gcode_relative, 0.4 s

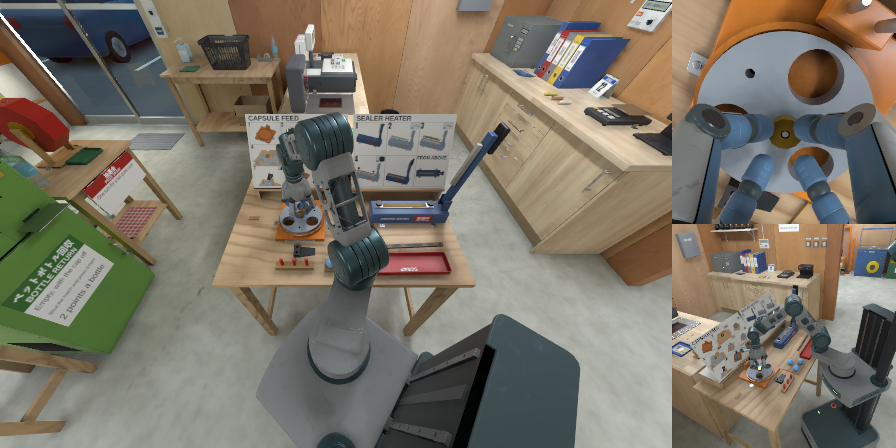R 491 -299 87, 0 0 -100, -92 -38 0, 32, tips 0 -25 158, 25 0 157, 0 26 157, -25 0 157. Base. Head -52 50. Camera -12 102 746, 40 -50 -77, -78 -62 0

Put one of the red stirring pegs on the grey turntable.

G91 G1 X-20.8 Y44.3 Z17.1 A-0.2 B-0.3 C13.9 S32.6
M100 (thumb) 0.0 -1.4 0.2
